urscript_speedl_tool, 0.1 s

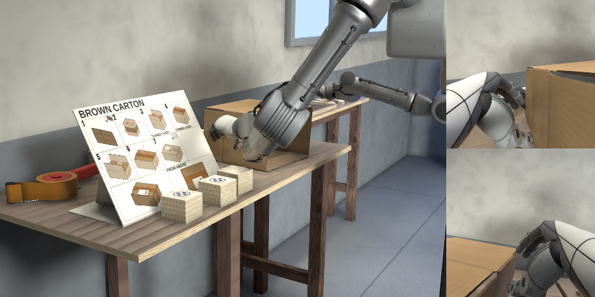R 223 310 1987, -79 62 -5, -54 -64 54, 51, tips 13 17 134, 25 85 136, 6 84 135, -11 86 131. L 16 394 1744, -1 71 70, 75 47 -46, 52, tips 13 -17 134, 25 -85 135, 6 -85 135, -11 -85 131. Base. Camera 485, 0 24 97, 100 0 0

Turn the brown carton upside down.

speedl(in_tool([-0.098, -0.132, 0.126, -0.03, 0.01, 0.10]), a=5) # right
rq_move(128) # right
set_thumb([0.000, 0.000, 0.000]) # right
set_index([0.000, 0.000, 0.000]) # right
set_middle([0.000, 0.000, 0.000]) # right
set_ring([0.000, 0.000, 0.000]) # right
speedl(in_tool([0.000, 0.000, 0.000, 0.00, 0.00, 0.00]), a=5) # left
rq_move(128) # left
set_thumb([0.000, 0.000, 0.000]) # left
set_index([0.000, 0.000, 0.000]) # left
set_middle([0.000, 0.000, 0.000]) # left
set_ring([0.000, 0.000, 0.000]) # left
set_base([0.000, 0.000, 0.00])
